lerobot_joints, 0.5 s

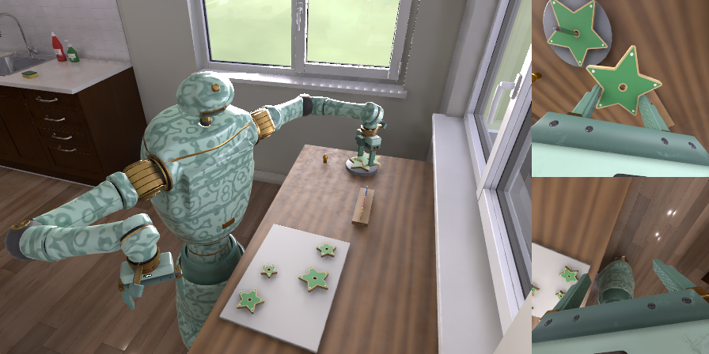R joints 144 89 -119 128 143 -125 114, 363 -396 222, 0 -1 -100, -50 -86 1, 110. L joints 133 103 -117 93 121 -114 94, 343 624 135, 1 -1 -100, 91 -42 1, 66. Torso joints 246. Base. Camera 955 -594 943, -58 58 -56, 72 69 -4
{"right_j1.pos": 143.9, "right_j2.pos": 88.7, "right_j3.pos": -118.7, "right_j4.pos": 127.7, "right_j5.pos": 142.6, "right_j6.pos": -124.9, "right_j7.pos": 113.6, "right_grip.pos": 100, "left_j1.pos": 132.8, "left_j2.pos": 103.2, "left_j3.pos": -117.0, "left_j4.pos": 92.8, "left_j5.pos": 121.4, "left_j6.pos": -113.7, "left_j7.pos": 93.6, "left_grip.pos": 60, "t1.pos": 245.8, "forward.pos": 0.0, "left.pos": 0.0, "turn_left.pos": 0.0}

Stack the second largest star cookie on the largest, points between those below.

{"right_j1.pos": 143.9, "right_j2.pos": 88.6, "right_j3.pos": -118.7, "right_j4.pos": 127.7, "right_j5.pos": 142.6, "right_j6.pos": -124.9, "right_j7.pos": 113.5, "right_grip.pos": 100, "left_j1.pos": 133.0, "left_j2.pos": 107.8, "left_j3.pos": -111.7, "left_j4.pos": 77.3, "left_j5.pos": 118.8, "left_j6.pos": -117.6, "left_j7.pos": 84.9, "left_grip.pos": 57, "t1.pos": 246.2, "forward.pos": 0.0, "left.pos": 0.0, "turn_left.pos": 0.0}
